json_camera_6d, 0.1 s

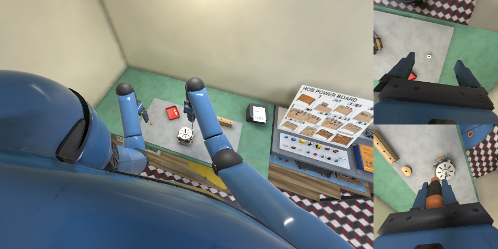R 32 -40 807, 0 50 87, -61 69 -40, 30. L -277 -41 884, 0 50 87, -94 -29 16, 94. Base. Head 25 60. Camera 912, 0 -49 -87
{"right": {"position": [0.032, -0.040, 0.807], "rotation": [0.794, 0.526, -0.303, -0.607, 0.689, -0.395], "gripper": 0.030}, "left": {"position": [-0.277, -0.041, 0.884], "rotation": [-0.332, 0.819, -0.468, -0.943, -0.289, 0.163], "gripper": 0.094}, "base": [0.000, 0.000, 0.000], "head": [0.441, 1.053]}

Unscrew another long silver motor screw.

{"right": {"position": [0.031, -0.040, 0.807], "rotation": [0.408, 0.792, -0.454, -0.913, 0.354, -0.204], "gripper": 0.024}, "left": {"position": [-0.277, -0.041, 0.884], "rotation": [-0.332, 0.819, -0.468, -0.943, -0.289, 0.163], "gripper": 0.094}, "base": [0.000, 0.000, 0.000], "head": [0.438, 1.053]}
